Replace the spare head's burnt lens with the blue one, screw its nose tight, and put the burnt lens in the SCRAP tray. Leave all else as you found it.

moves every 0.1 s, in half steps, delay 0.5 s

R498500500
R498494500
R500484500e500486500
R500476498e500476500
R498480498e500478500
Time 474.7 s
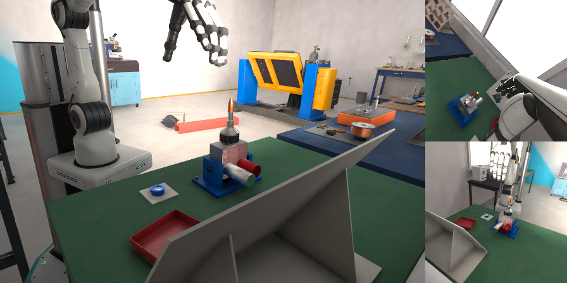C520 R490507418500600500587500450136t521485675i530648677m506649678r482650673l460647646e380477489

R498494500
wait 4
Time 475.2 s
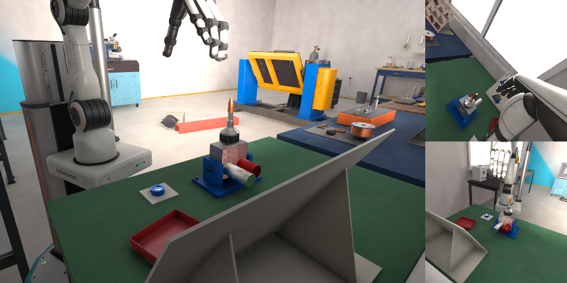C520 R490504418500600500587500450136t521485675i530648677m506649678r482650673l460647646e381474489

Ri501500500r500493501l500499500
Ri502500500m501500500r500461498l502479508
Ri503500500m503500500r502416467l507436502
Rr503418431l510412468
Rm502500500r503452427l507433435
Rr501489459l503474440
Ri501500500r501500490l500500468
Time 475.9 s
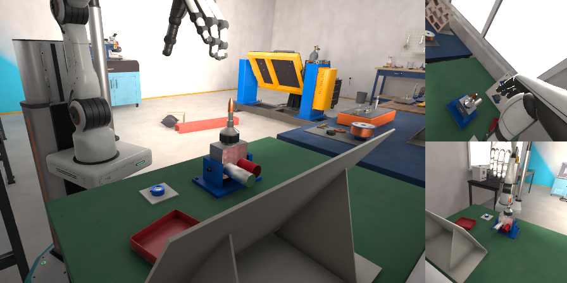C520 R490504418500600500587500450136t521485675i530648677m506649678r482648673l460647646e380473489

Rr501500497l501501495
R502502500500506500500t500504501i500493501m500496500r501501495l501500497
R508506499500520500500t500510501i500487501m500490500r500501495
R514512500500532498500t500511501i500486500m500488500
R518514502500536498500t500513500i500489500m500488500
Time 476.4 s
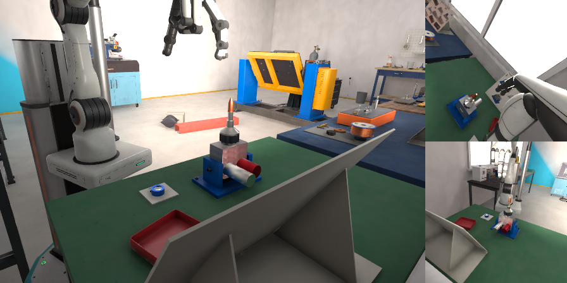C520 R490504418500600500587500450136t521484675i533648677m509649678r485556599l469553594e380473489

R518514502500536500500t500512500i500489500m500488500
R520514501500536500500t500513500i500487500m500488500
R518514502498534500500t500513500i500488500m500488500
R518514502498534500500t500512500i500490500m500488500
R518512502500534500500t500509500i500495500m500490500
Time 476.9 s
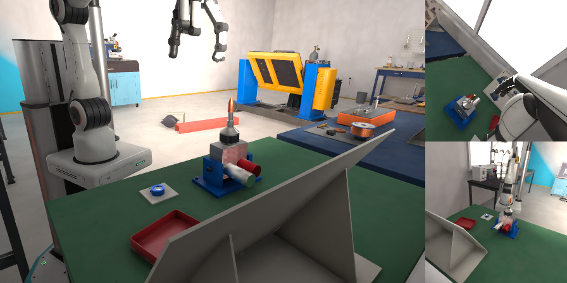C520 R492505418500600500579500439123t522493677i533635678m509640678r486557594l470555585e380473488

R518514502500536500500t500503500i500497500m500495500
R520514501500536500500t500499500m501500500
R520516501500536502500t500506500i500496500m500497500r500500498l500500498
R518514500500536502500t499500500i501500500m500499500r500500499l500500499
R518516500500536502500t500506500i500497500m500496500r500500499l500500499
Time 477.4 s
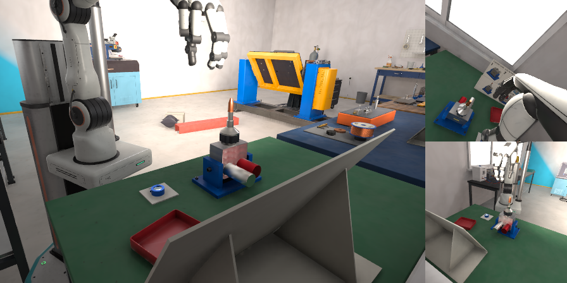C520 R497509419501600500554499416085t522513677i533618678m509621678r486557594l470555585e383473485

R518514502502534500500t500499500i500501500m500499500r500500501l501500501
R518516502502534500500i500501500m501500500
R516514502500536502500m500501500
R516516500500536502500
R518516500502534502500
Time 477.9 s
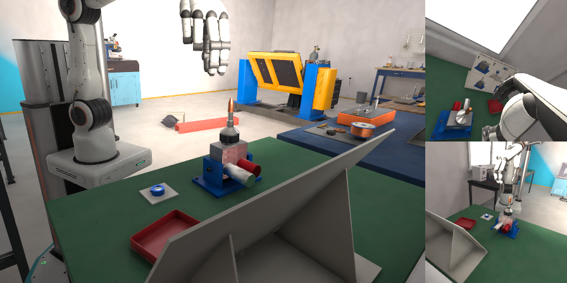C520 R502513419501600499525499403075t522518677i533613678m509616678r486557593l470555584e394473481

R518514500502534502500
R518514500500536502500
R516514500500536502500
R516516500502536502500
R516516500502534502500
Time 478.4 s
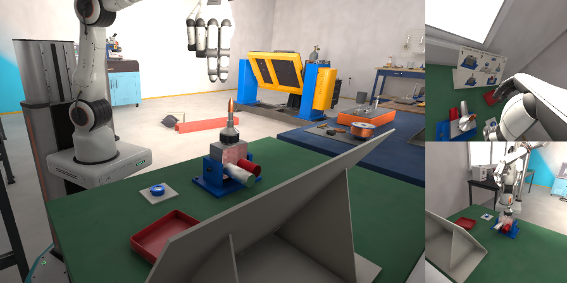C520 R507517419501600499490499400074t521519677i534614678m509614678r486557594l470555585e408475478

R514514500502530502500
R506506501
hold
hold
hold
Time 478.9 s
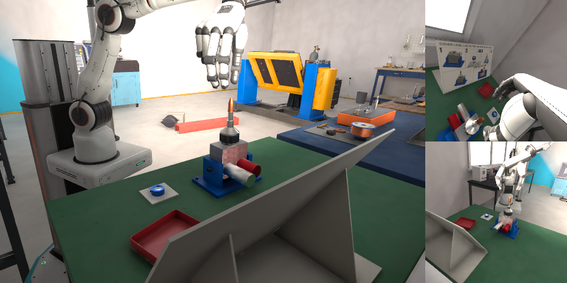C520 R513520419501600499457499410075t521518677i534614678m509615678r486557594l470555585e425481474

R498500498500500500500
R496498499
hold
hold
hold
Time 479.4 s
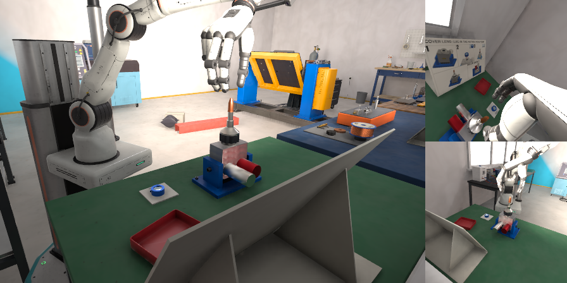C520 R515523420500600499443499418075t521518677i534614678m509615678r486557594l470555585e432485473

R498522502t500502500i500498500m500498500
R499546506t500503500
R499566508t500508500i499496500m500496500r500501497l500501497
R497576508t500502500i500499500m500499500r500501500l500501500
R497584506t500499500r500500501l500500501
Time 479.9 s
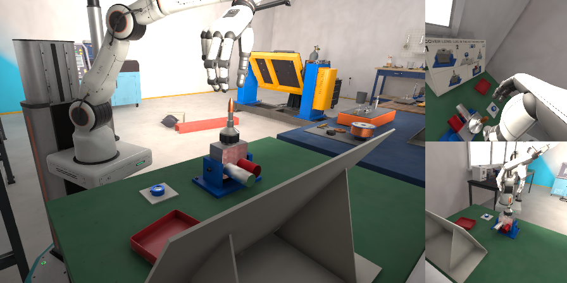C520 R515523420500600499443499418075t521518677i534614678m509615678r486557594l470555585e432485473

R499584504
R498572502
R496556501
R496542499
R498530498
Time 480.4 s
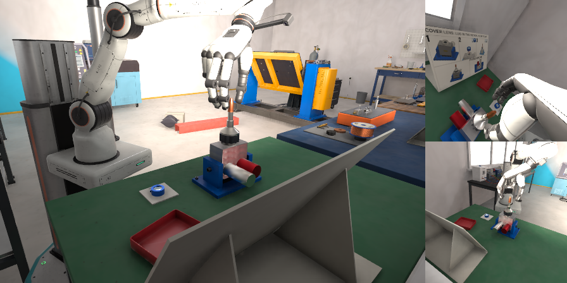C520 R515537421499600500443499418066t521524677i533611678m509611678r486558592l470556583e430483474

R498516500
hold
hold
Rt500503500i500497500m500497500
Rt500508500i500492500m500491500
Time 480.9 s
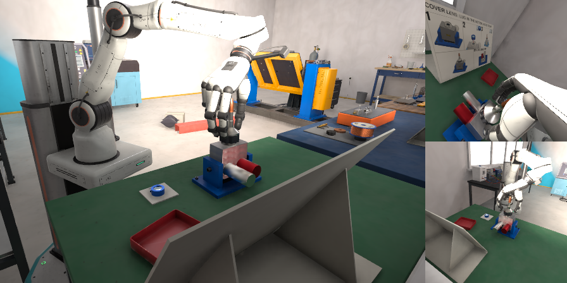C520 R515555421499600499443499418070t521521677i534612678m509612678r486557594l470555585e429483474

Rt500512500i500488500m500488500
Rt500511500i500488500m500488500
Rt500510500i500488500m500488500
Rt500504499i499499499m500499499r500500499l500500499
Rt501517496i499494498m500494497r500500496l500500496
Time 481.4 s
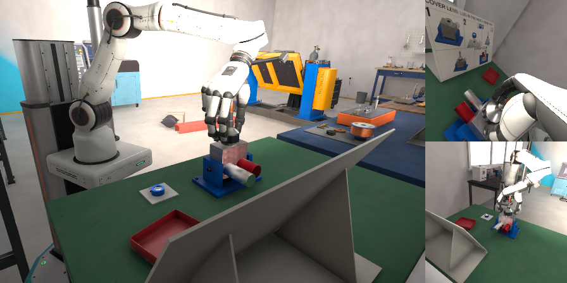C520 R516558421500600500443499418067t521522677i534611678m509611678r486557594l470555585e430483474

Rt502529492i498489496m499489494l501500496
Rt503531492i498486497m499487495r500500496l501501496
Rt503532492i498483497m499483495r500500496l501501496
Ri498483496m500484495r500500496
Rr500501496l501501497
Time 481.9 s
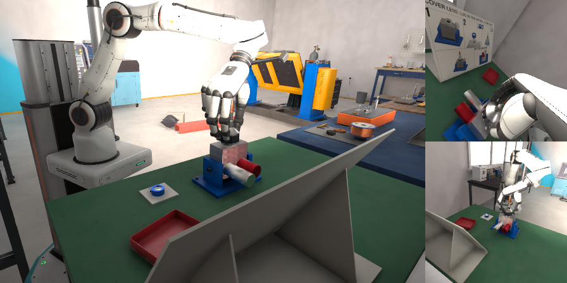C520 R515557421500600500443500418049t521529677i534600678m509600679r486557594l470555585e429483474

Rt503532491i498484496r500501496l500501497
R496498499500494500500
R496498499500462500500r499501496l500501497
R496498499500428500500
R496496499500410498500r499501497l500501497
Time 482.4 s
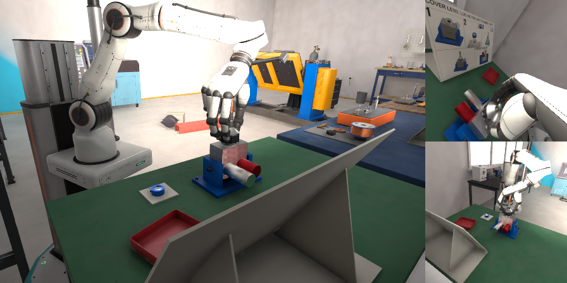C520 R516558422500600499443499418046t521531676i534600678m508599678r486557587l470556578e429483474

R496498499500406498500
R496498501500406498500t502533491r500502498l500501499
R496498501500408498500
R496498501499416496500
R496498501499430496500
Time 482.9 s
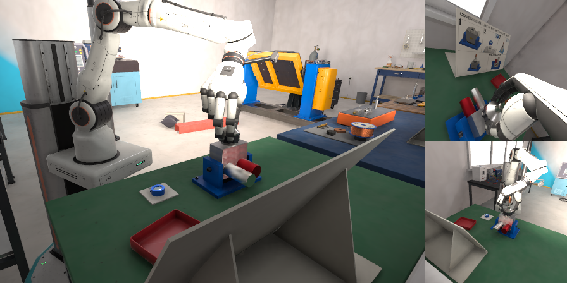C520 R515558421499600500476500403046t522531676i534599678m509599678r486558582l470558574e421479476

R496498501502444498500
R496498501502450498500
R494498501500450498500
R494498501500452498500
R496498501502452498500t501531492r499501499
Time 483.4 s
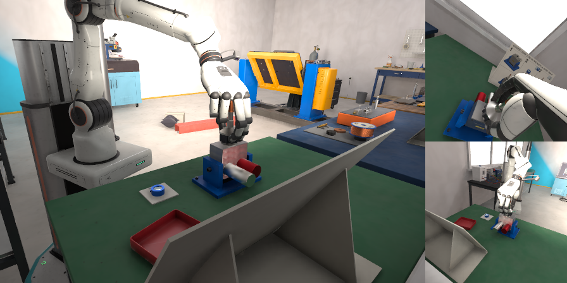C520 R516558421499600500556500417046t522532676i534600678m509599678r486560580l469559572e398473479

R496498501502454500500
R496498501502454500500
R496498501502452500500
R496498501502448500500
R496498501502446500500
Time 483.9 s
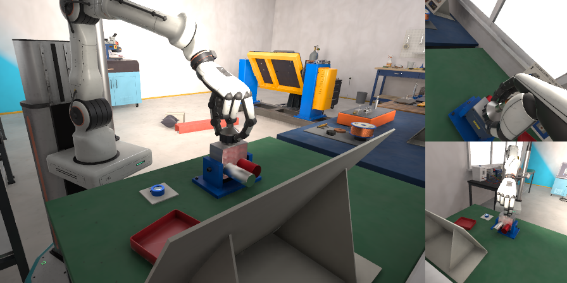C520 R516558421499600499586500448046t522532676i534600678m509600678r486560580l469559572e394473480

R496498501502446500500
R496498501502442500500
R496498501502432502500
R496498499502424502500
R496500499502418502500
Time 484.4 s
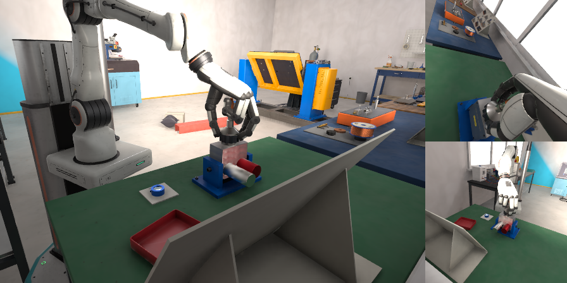C520 R516557421500600499600500496046t522532676i534600678m509600678r485561579l469559572e398473476

R496500499502412502500
R496500499503410504500
R496500501503416504500
R496500501501422504500
R498500500501450504500
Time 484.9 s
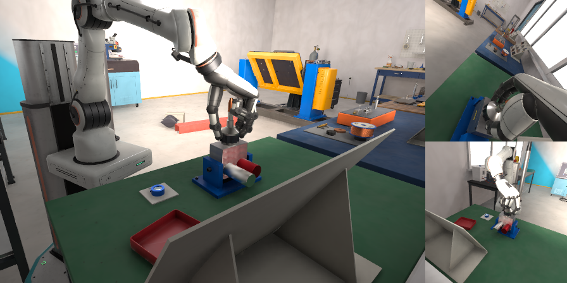C520 R516557421501600499587500549046t521532676i534600678m509600678r485561579l469559572e409477466

hold
R496500499501498504500
hold
R496500499500500502500t503525494i498487497m500487496
Rt501510498i499495499m500495498
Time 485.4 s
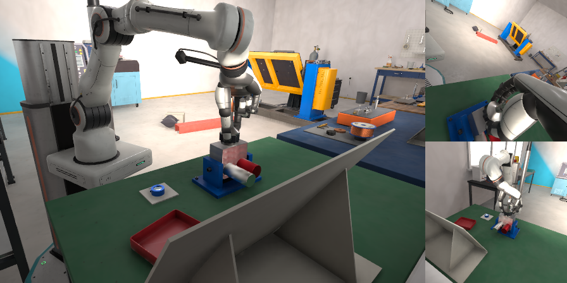C520 R516557421502600500521500598046t520532676i534600678m508600678r485561579l469559572e429488452

Rt500499500i500501500m500501500
Rt500499500i500501500m500501500
Rt500498500i500502500m500501500
Rt501498500i500502500m500502500
Rt501495500i500505500m500505500r500499501l500499501
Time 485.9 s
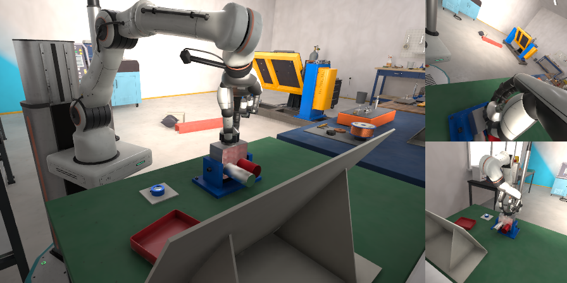C520 R516557421500600501518499598047t520532676i534600678m508600678r485561579l469559572e432491450

Rt501493500i500508500m501509500r500499505l501497504
R498498502i500506500r500498505l502496506
Rt501497500m501503500r500498510l501498507
R498498500500502500500
R498498500500514500500m500499500r500500505l500500503
R498496500500530500500r500500503l501500502
R498494500500554500500r500500503l501500502
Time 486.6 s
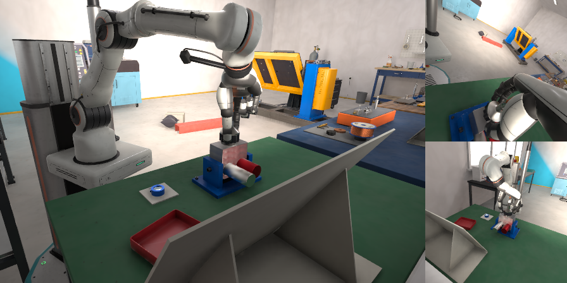C520 R515558421500600500518500598060t520526676i534607678m508607678r485559581l468558574e432491450

R498496500500578498500l501500503
R496496501497588496500
R496496501497590496500
R496496501499586496500
R498496500497580494500
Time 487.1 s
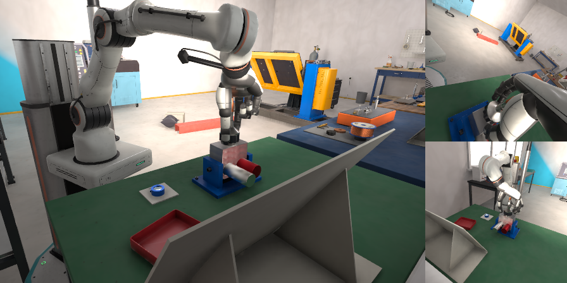C520 R515558421499600500528500596066t521523676i534610678m509611678r486558591l469556581e430489451

R498494502495574495500
R498494502497568496500
R496496501497556496500
R498498500497550496500
R498496502496550499500
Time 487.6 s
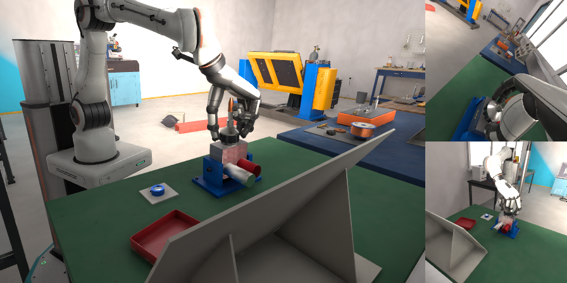C520 R515558421498600502588501548066t521523676i534610678m509611678r486557593l470556584e411477464

R498496502496550501500
R498496502498548500500
R498498500498546498500
R500498500498546498500
R500498502498546500500
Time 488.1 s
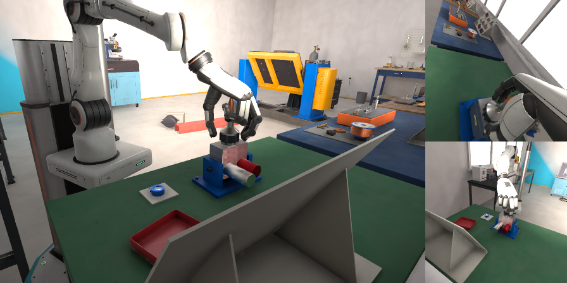C520 R515558421500600502600500490066t521523676i534610678m509611678r486557593l470556584e398473476

R500498500498548502500
R498498500498552500500
R500498500498554500500
R500496500498560502500
R500498500498576502500
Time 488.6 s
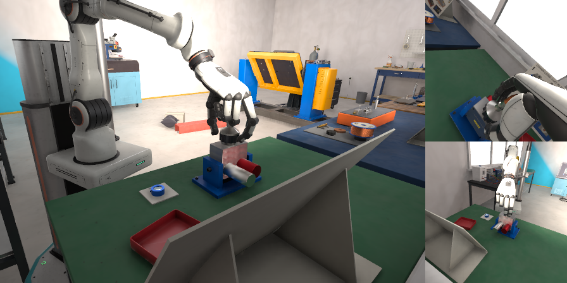C520 R515557421501600501585500447066t521523676i534610678m509611678r486557593l470556584e394473480

R500498500498592502500
R502500500498596502500
R502500500499592504500
R500500500501590504500
R500500500503592504500
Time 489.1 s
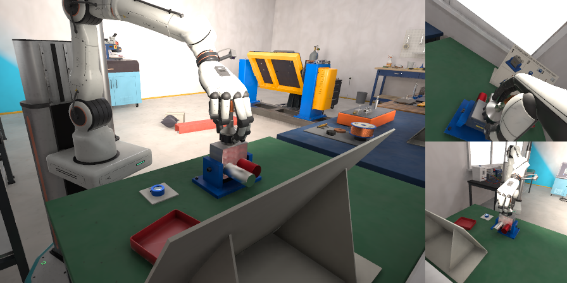C520 R515557421501600501549501413066t521523676i534610678m509611678r486557593l470556584e397473480

R498502500503586504500
R498502500500580502500
R498502500500572502500
R498502498502548502500t500505500i499495500m500495500
Rt500510500i499489500m500489500
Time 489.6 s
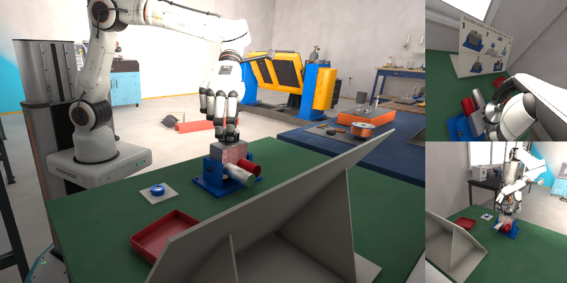C520 R515557421502600499465500407066t521523676i534610678m509611678r486557593l470556584e421479476

Rt500512500i500488500m500488500
Rt500510500i500488500m500487500
Rt500503499i500500499m500499499
Rt501516497i499495498m499495497r500500497l500500498
R498500500t502528493i498490497m499490495r500500496l501500496
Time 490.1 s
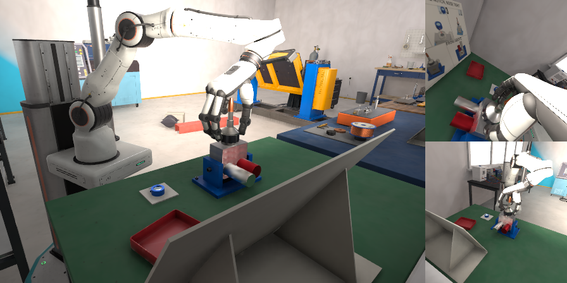C520 R516557421501600499414500449065t521523676i534609678m509610678r486557593l470556584e441490469

Rt502532492i498487497m499487495r500500496l501501496
R496498499500486500500t502533492i498485497m500484495r500500496l501501496
R496496499500454500500r500500496l501501497
R496496501500430500500i499485497r500501496l501501497
R496498501498418500500r500501496l500501497
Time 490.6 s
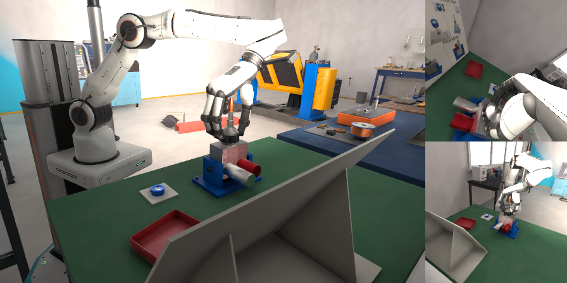C520 R515557421500600500413500450049t522529677i534600678m509600678r486557593l470556584e441491469

R496498501498414498500
R496498501500408498500t502533491r500501496l500501497
R496498501500408498500
R496498501498408498500r500501497l500501497
R494498501500404498500r499502498
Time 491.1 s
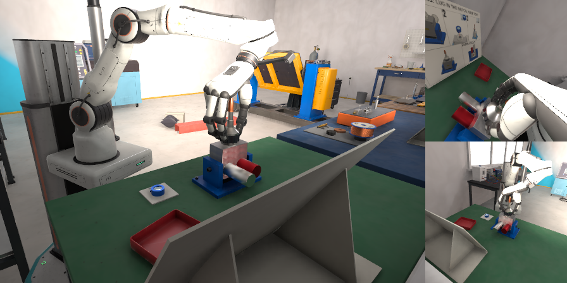C520 R516557421500600500432500426047t522531676i534599678m509600678r486558586l470557578e434485472

R494498501499408496500
R494498501499424496500
R494498501499440496500
R494498501502444498500t501532492r500501499
R494498499502446498500
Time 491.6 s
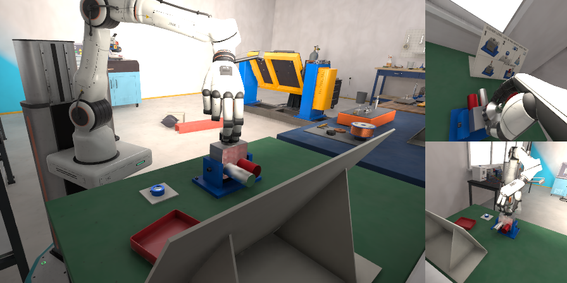C520 R516557421499600500501501400047t522531676i534598678m509600678r486559582l469559574e409475478

R496500499502452498500
R496500499500454498500
R494500499500454498500
R494500499502454500500
R496500499502452500500
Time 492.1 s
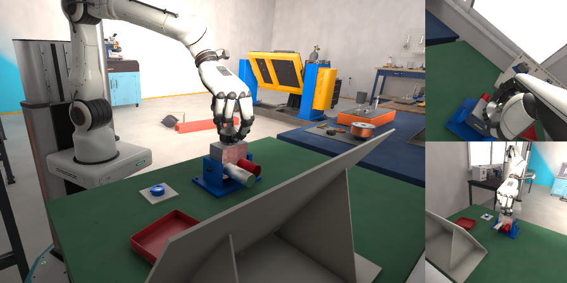C520 R516557421499600500572501431047t523532676i534599678m509600678r485560580l469559572e395473480

R496500499502450500500
R496500499502450500500
R496500499502450500500t500531492i497483496
R496500499502442500500
R496500499502432500500
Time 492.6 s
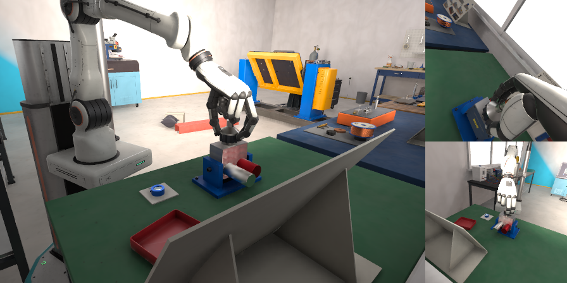C520 R516557421500600499594500465047t523532676i534600678m509601678r486561580l469559572e395473479

R496500499502428500500
R496500499500422502500
R498500498500414502500
R497500496502410502500
R497500496503410504500
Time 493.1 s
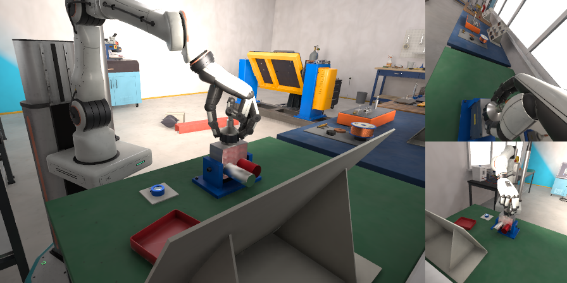C520 R516557422500600500598500518047t522532676i534600678m509601678r486561580l469559572e402474472

R498496498501422504500
R500492500501444504500
R500488500501466504500
hold
hold
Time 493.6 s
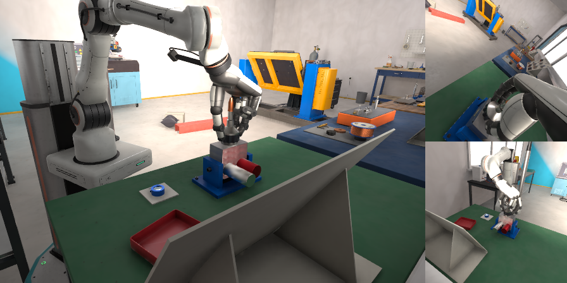C520 R516557422502600499559500581047t521532676i533600678m509601678r486561580l469559572e420482457

hold
R498488500500500500500t500516496i499492498m500491497
Rt501500500i500500501m500499500
Rt500499500i500501500m500501500
R498490500t500499500i500502500m500502500
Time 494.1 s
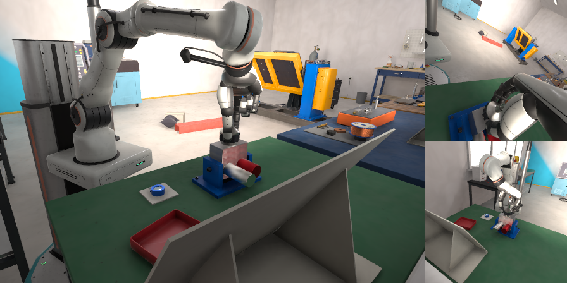C520 R516557421500600500517500598047t522532677i533600678m509601678r486561580l469559572e432491450

Rt499499499i500502499m500502499
Rt500498500i500503500m500503500
Rt499492500i500508500m500507500r500499502l501498504
Rt500493500r500497509
Rt500496500r500499507l501498509
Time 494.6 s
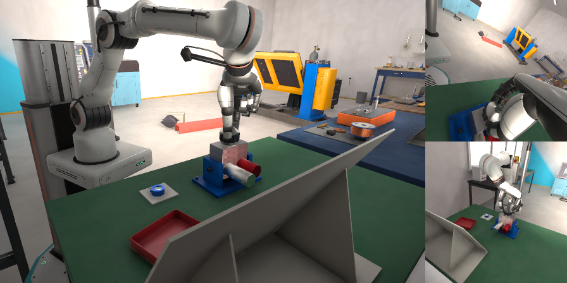C520 R516556422500600500518500598050t522530677i534601679m509602679r486561580l469559572e432491450

Rr500499504l501498507
Rr500500503l500500504
Rr500500503l500500503
R498502500500508500500r500500503
R496506499500524500500r500500503
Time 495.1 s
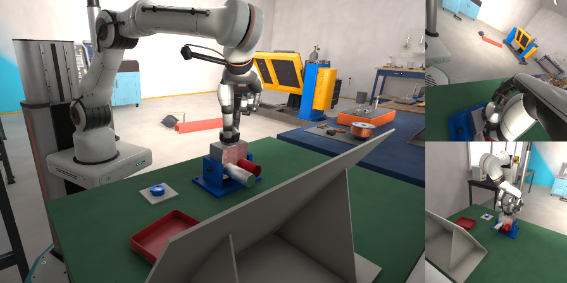C520 R516556421500600500518500598064t521523677i534609678m509609678r486559583l469557575e432491450

R494506499500546500500l501499502
R496500501500568498500r500499502
R498496502499584496500r500499502
R496494501499590496500
R496496501497590496500
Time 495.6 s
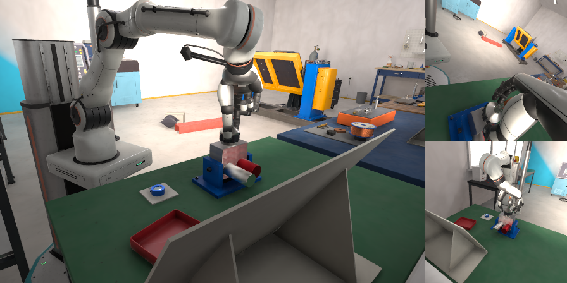C520 R516556421499600500520500598066t522523676i534610678m509610678r486559590l469556583e432491450

R496496503497584494500
R498494502497576494500
R498494502497570496500
R498496502497562496500
R498496502497554496500
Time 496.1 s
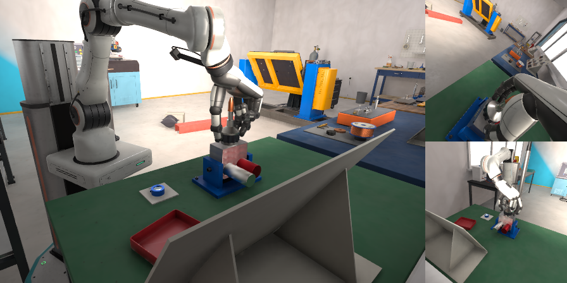C520 R515557421498600501574501567066t522523676i534610678m509610678r486557593l470555585e416480460

R496496501496550499500
R498498502496550501500
R498498502498548498500
R498496502498546498500
R498496500498546500500
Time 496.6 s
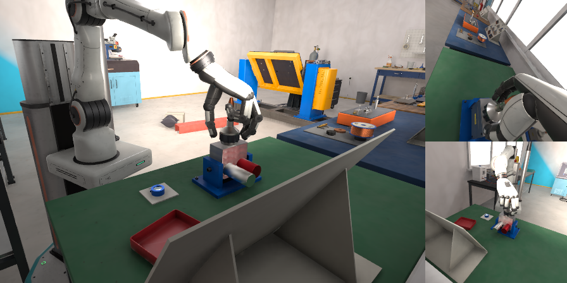C520 R515557421499600502600501503066t522523676i534610678m509610678r486557593l470555585e401474474

R500498502498546500500
R500498502498548500500
R500498502498552500500
R500498500498554500500
R500498498498556502500
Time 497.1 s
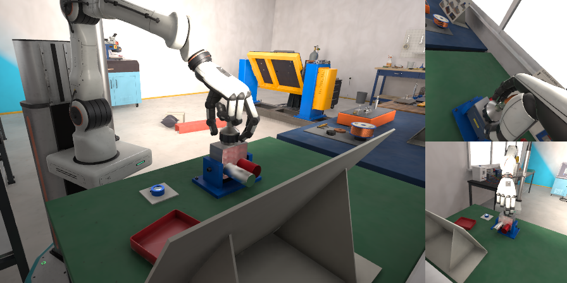C520 R515557421500600501591500458066t522523676i534610678m509610678r486557593l470555585e394473480

R500498500498568502500
R500498500498586502500
R500498500498594502500
R500500500500594502500
R500500500501592504500
